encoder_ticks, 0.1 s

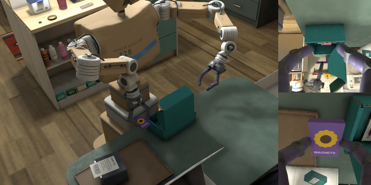R joints 113 26 -116 128 -69 -11 104, 368 -208 117, 26 -2 -96, 9 100 0, 43, tips 0 -29 145, 0 31 146. L joints 88 50 -96 89 -51 34 -47, 423 192 130, -5 -72 -70, 100 -7 0, 39, tips 0 28 146, 0 -28 147. Torso joints 410. Base. Camera 1242 -856 1196, -62 46 -64, 66 75 -9
3334,2340,725,3505,1261,1923,3234,43,0,-29,145,0,31,146,3048,2619,956,3061,1470,2430,1514,39,0,28,146,0,-28,147,410,0,0,2048

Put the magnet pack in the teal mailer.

3319,2213,757,3524,1238,1927,3378,29,0,-5,137,0,-5,133,3046,2619,956,3060,1471,2430,1513,39,0,29,146,0,-28,147,411,0,0,2048
